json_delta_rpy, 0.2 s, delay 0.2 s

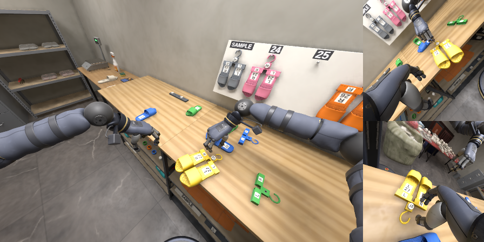R 494 -169 73, 1 -1 -100, -31 95 -1, 35, tips 15 22 124, 23 72 125, 6 72 124, -10 40 66, -21 39 59. L 465 137 133, 0 0 -100, -50 87 0, 61, tips 15 -9 124, 24 -84 125, 6 -85 125, -10 -40 66, -22 -39 60. Base. Head -1 40. Camera 135 -2 542, 77 -1 -64, -2 -100 0

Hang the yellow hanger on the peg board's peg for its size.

{"right": {"position": {"x": -2.4, "y": 0.2, "z": -1.1}, "rotation": {"roll": -0.4, "pitch": -0.3, "yaw": -16.0}, "grip": 0.40, "thumb": {"thumb_x": -1.0, "thumb_y": -4.0, "thumb_z": 0.2}, "index": {"index_x": 0.6, "index_y": 3.4, "index_z": 0.1}, "middle": {"middle_x": 0.0, "middle_y": 1.8, "middle_z": 1.0}, "little": {"little_x": -0.4, "little_y": -0.3, "little_z": 1.0}}}
